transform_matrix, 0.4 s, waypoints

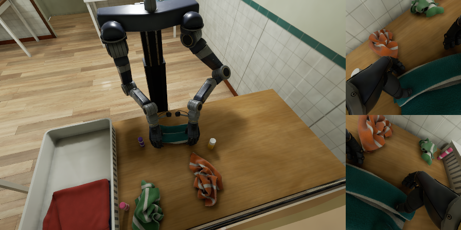R 453 -80 834, -8 20 -98, 97 -22 -12, 62, tips 15 9 125, 21 85 125, 4 86 125, -13 85 121, -28 87 109. L 482 86 833, -14 -16 -98, -99 11 12, 61, tips 15 -9 124, 21 -85 125, 4 -85 125, -13 -85 122, -27 -88 109. Base. Camera 922 -120 1733, -58 15 -80, 26 97 -1
right matrix: 0.241 0.968 -0.076 0.453 0.955 -0.222 0.196 -0.080 0.173 -0.120 -0.978 0.834; gripper: 0.062; thumb: 0.015 0.009 0.125; index: 0.021 0.085 0.125; middle: 0.004 0.086 0.125; ring: -0.013 0.085 0.121; little: -0.028 0.087 0.109
left matrix: -0.085 -0.987 -0.135 0.482 -0.981 0.106 -0.160 0.086 0.172 0.119 -0.978 0.833; gripper: 0.061; thumb: 0.015 -0.009 0.124; index: 0.021 -0.085 0.125; middle: 0.004 -0.085 0.125; ring: -0.013 -0.085 0.122; little: -0.027 -0.088 0.109
base: 0.000 0.000 0.000

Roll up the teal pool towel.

right matrix: 0.241 0.968 -0.075 0.452 0.955 -0.222 0.196 -0.080 0.173 -0.119 -0.978 0.825; middle: 0.004 0.085 0.125; ring: -0.012 0.086 0.121
left matrix: -0.085 -0.987 -0.136 0.482 -0.981 0.107 -0.160 0.086 0.173 0.120 -0.978 0.824; thumb: 0.015 -0.009 0.125; index: 0.021 -0.084 0.125; ring: -0.013 -0.086 0.122
